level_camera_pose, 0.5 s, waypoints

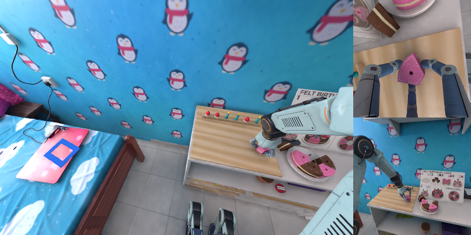R 452 569 274, 36 93 5, -76 33 -57, 45, tips 0 -31 146, 26 15 146, -26 15 147. Base. Camera 615, 0 77 64, 100 0 0
R613642319536593505424533443045t500500500i500500500m500500500 B500500500

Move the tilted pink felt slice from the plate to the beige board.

R613645318536593505424533443045t500499500i501501500m499501500
